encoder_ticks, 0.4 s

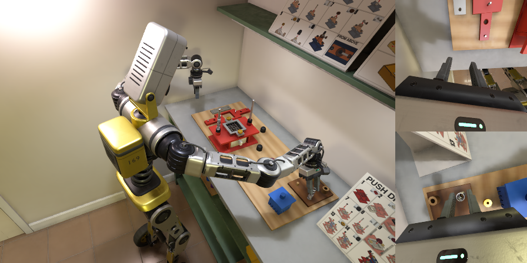R joints 75 46 -79 48 58 -90 107, 530 -520 92, -10 -41 -91, -97 24 0, 27. L joints 93 48 -90 83 92 -92 6, 509 280 183, 0 0 -100, -50 -87 0, 42. Torso joints 476. Base. Camera -258 -700 987, 46 59 -66, 79 -62 0
2906,2570,1145,2594,2712,1022,3266,27,3105,2596,1023,2998,3094,997,2111,42,476,0,0,2048

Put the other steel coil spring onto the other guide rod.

2913,2575,1147,2602,2712,1011,3265,0,3105,2597,1023,2998,3094,998,2111,42,476,0,0,2048
